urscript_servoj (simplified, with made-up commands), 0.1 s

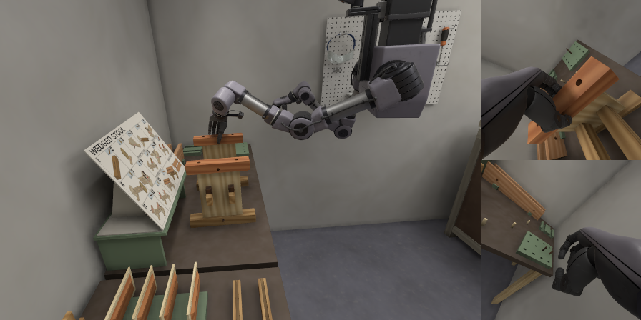R joints 6 17 135 6 -86 6, 484 -338 1031, 30 -15 -94, 96 3 29, 8, tips 15 30 108, 22 63 110, 5 43 74, -11 40 66, -27 38 59. L joints 58 -7 64 28 -94 -67, 703 114 1047, 25 3 -97, -24 97 -3, 37, tips 14 -20 124, 23 -72 126, 5 -73 125, -13 -73 121, -32 -67 110. Torso joints 624. Base. Camera 376 1158 1416, 20 -89 -40, -98 -20 -5
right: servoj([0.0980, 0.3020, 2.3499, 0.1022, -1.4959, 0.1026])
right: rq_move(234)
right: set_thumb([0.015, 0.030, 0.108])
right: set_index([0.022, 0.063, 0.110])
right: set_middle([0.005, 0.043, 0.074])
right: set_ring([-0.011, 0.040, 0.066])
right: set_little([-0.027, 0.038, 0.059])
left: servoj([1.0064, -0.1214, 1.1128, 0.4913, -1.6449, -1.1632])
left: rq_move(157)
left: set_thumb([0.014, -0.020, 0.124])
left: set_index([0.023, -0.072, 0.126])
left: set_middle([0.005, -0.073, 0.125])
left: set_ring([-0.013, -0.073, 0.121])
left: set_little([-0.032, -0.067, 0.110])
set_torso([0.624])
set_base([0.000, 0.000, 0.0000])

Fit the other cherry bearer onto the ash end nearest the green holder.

right: rq_move(233)
right: set_index([0.023, 0.063, 0.110])
left: servoj([1.0044, -0.1219, 1.1137, 0.4896, -1.6436, -1.1629])
left: rq_move(196)
left: set_thumb([0.017, -0.045, 0.117])
left: set_index([0.022, -0.059, 0.122])
left: set_middle([0.005, -0.064, 0.123])
left: set_ring([-0.013, -0.070, 0.121])
left: set_little([-0.033, -0.066, 0.110])
set_base([0.000, 0.000, -0.0003])
